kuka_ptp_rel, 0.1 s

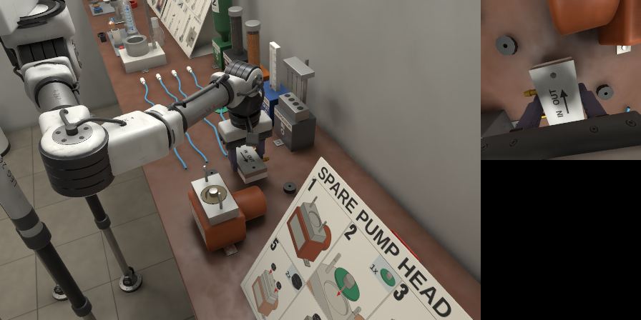R joints 73 90 -96 123 87 -84 -58, 634 -78 47, -1 1 -100, -95 -32 0, 56. Torso joints 629. Base. Camera 601 -773 662, 2 75 -66, 100 -7 -5

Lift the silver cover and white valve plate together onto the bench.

PTP_REL {A1 -0.12, A2 -0.74, A3 -1.11, A4 -0.17, A5 -1.23, A6 0.54, A7 0.10}
GRIP(40.6)
